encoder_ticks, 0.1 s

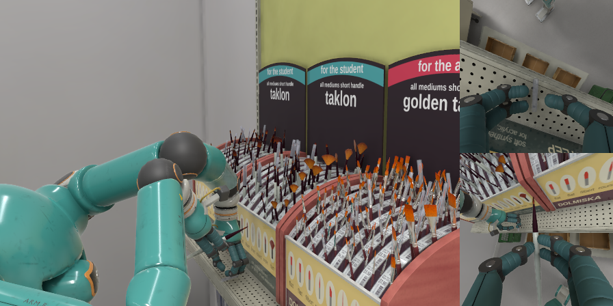R joints 91 34 -39 121 72 -80 163, 394 115 196, 25 70 -67, 53 -68 -50, 3, tips 0 -10 145, 12 9 146, -12 10 146. L joints 136 4 130 121 -103 -67 -131, 376 391 19, 0 -1 -100, -73 68 0, 20, tips 0 20 130, 12 -18 131, -12 -18 131. Torso joints 448. Camera 564 -833 520, -14 98 -15, 99 14 -2
3089,2435,1607,3428,2873,1137,3897,3,0,-10,145,12,9,146,-12,10,146,3594,2094,3522,3422,877,1291,560,20,0,20,130,12,-18,131,-12,-18,131,448

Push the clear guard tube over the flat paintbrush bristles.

3087,2435,1606,3428,2872,1138,3896,0,0,4,137,12,-3,140,-12,-4,140,3566,2082,3521,3419,907,1282,553,20,0,19,130,12,-18,131,-12,-17,131,448
